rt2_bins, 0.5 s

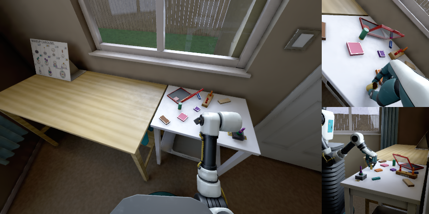R 508 -215 27, 0 0 -100, 100 0 0, 4, tips 15 32 124, 16 59 125, 7 44 70, -10 40 62, -21 40 56. Base. Camera 147 1 564, 69 4 -73, 4 -100 -1

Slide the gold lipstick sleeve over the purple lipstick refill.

0 130 121 180 129 128 108 255 129 131 127 129 125 126 128 128 124 128 129 125 127 129 127 128 128 128
